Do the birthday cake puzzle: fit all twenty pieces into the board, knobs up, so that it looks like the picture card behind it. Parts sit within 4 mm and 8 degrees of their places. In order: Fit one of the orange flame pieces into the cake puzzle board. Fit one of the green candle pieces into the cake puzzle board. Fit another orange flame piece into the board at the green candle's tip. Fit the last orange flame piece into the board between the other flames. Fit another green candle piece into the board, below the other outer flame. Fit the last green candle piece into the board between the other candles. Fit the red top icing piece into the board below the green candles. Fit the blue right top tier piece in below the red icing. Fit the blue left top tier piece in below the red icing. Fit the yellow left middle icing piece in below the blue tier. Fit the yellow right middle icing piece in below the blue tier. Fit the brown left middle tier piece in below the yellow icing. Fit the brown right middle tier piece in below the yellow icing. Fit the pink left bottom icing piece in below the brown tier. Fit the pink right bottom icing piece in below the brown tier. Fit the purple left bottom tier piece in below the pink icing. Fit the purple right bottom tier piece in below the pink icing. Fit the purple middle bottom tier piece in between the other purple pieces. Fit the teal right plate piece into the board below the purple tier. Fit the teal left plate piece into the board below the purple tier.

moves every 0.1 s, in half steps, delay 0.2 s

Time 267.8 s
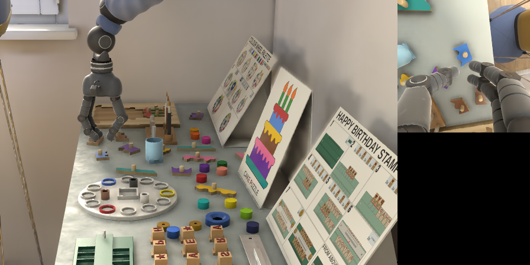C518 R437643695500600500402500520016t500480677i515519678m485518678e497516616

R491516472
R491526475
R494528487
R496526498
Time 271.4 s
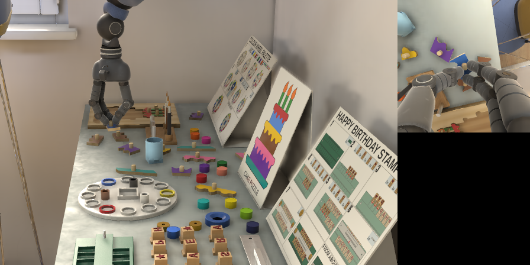C518 R441637717500600500404500526000t500489676i515515678m485508677e499511637

R524498623502508499500e490504593
R523502619502506499500e486508588
R523504619502506499500e484508588
R525504618502508499500
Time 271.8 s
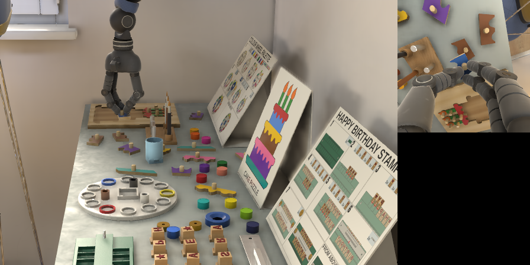C518 R447636745499600499406500533000t500489676i515515678m485508677e498511662

R525508618502508499500
R523512619501508497500
R519514605501506497500
R515520581503504498500
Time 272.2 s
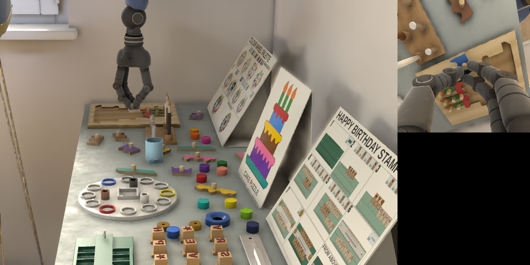C518 R453638770499600499407499538000t500489676i515515678m485508677e493514681

R509518547503502498500
hold
R498500501
hold
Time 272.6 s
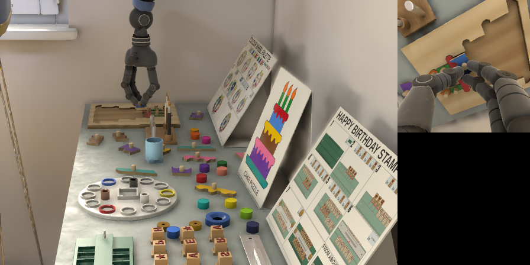C518 R456641784500600499408500540000t500489676i515515678m485508677e489517690

hold
hold
hold
R500500500
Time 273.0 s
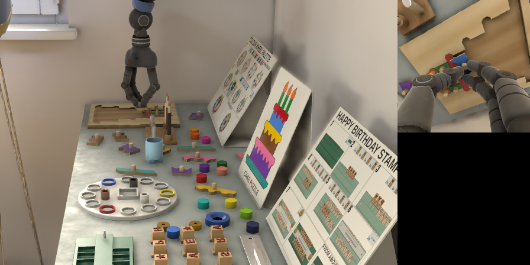C518 R456641784500600500408500540000t500489676i515515678m485508677e489517690

Rt500503499i500493497
hold
R497498499
hold
R496500501500502500500
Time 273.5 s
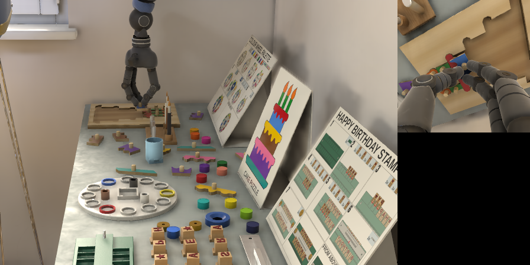C518 R456642784500600500408500540000t500489677i515514678m485508677e489517689

R493506500501504504500
R488516501501504509500e501516490
R490520499
R496518501
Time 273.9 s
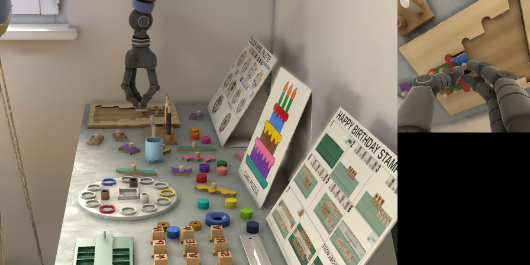C518 R455643784498600500409498542000t500488677i515514678m485508677e489519688

R498514501
R498512501
R503510501
R507506500
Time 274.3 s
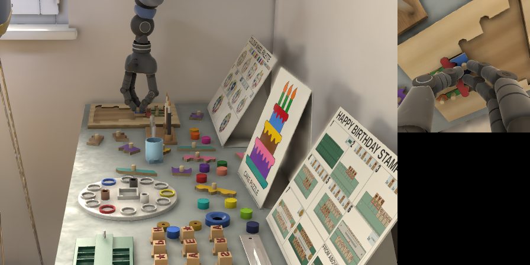C518 R455646784496600501409496542000t500488677i515514678m485508677e489520688

R506502498
R502502499
hold
hold
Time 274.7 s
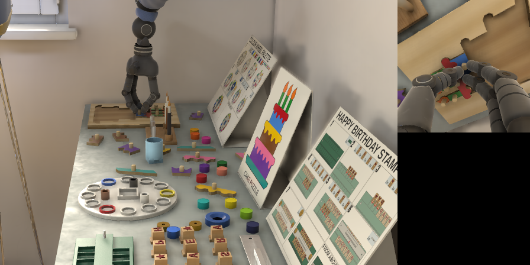C518 R456648784496600501409496542000t500488677i515514678m485508677e489521688

hold
Rt500502499i500497499
Rt500501500i500499500
Rt500498500i500501500m500502500
Rt500497500i500503500m500503500
Rt500496500i500504500m500505500
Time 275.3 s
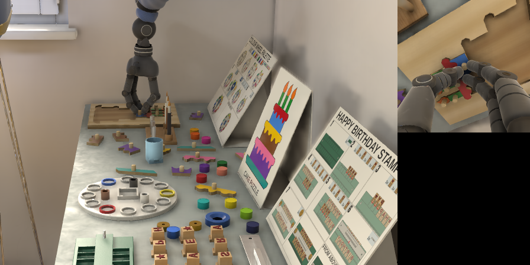C518 R456648784496600501409496542001t500488677i515515678m485508677e489522688

Rt500493500i500506500m500508501
Rt500492500i500503500
Rt500493500i500500499
Ri500498500m500502500
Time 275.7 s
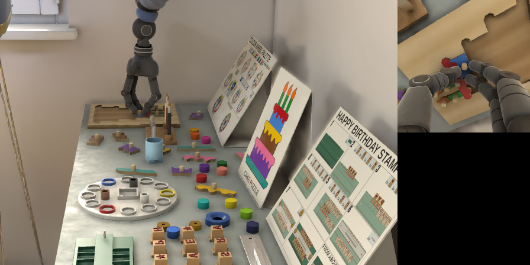C518 R456648784496600501409496542014t500481677i515520678m485516678e489522688

hold
Rm500501500
Rt500500499
R497492499t500501500
R496482501t500502500
R501466494
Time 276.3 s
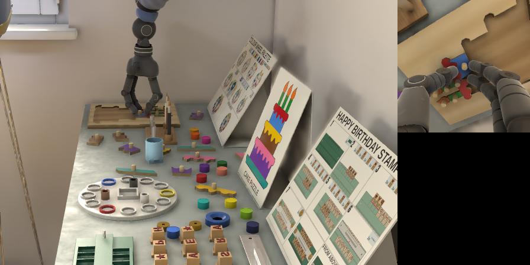C518 R456648784496600501409496542018t500477676i515518678m485518678e489522688

R509452482t500502500
R523436463501500497500
R537420440499500496500
R546408424499500496500e534426420
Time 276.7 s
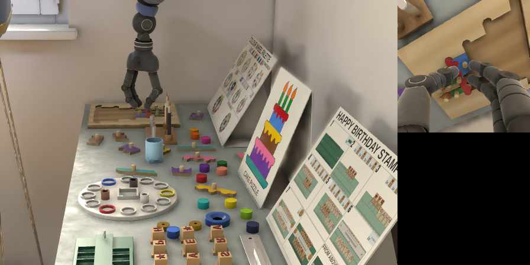C518 R457641781496600501409496542016t500480676i515518678m485518678e492515683

R551404421499500496500
R553412421
R558422418
R567444410498506501500
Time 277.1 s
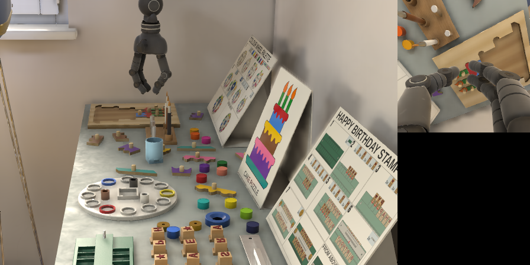C518 R466625768500600502409499542015t500480676i515518678m485518678e497504670

R575472403498516501500
R579494402498538501500
R580502406498562501500
R578506412497578499500e500464421
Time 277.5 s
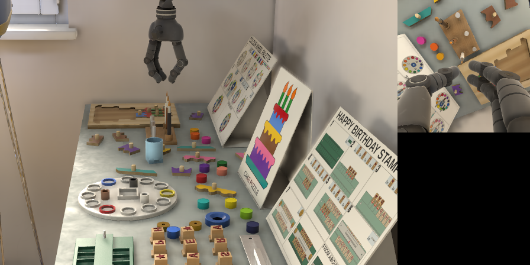C518 R482613746500600502413499549015t500480676i515518678m485518678e501495641

R581506413497586499500e498462425
R585504418499586498500
R585510415500586500500
R589508417499584498500e491498432
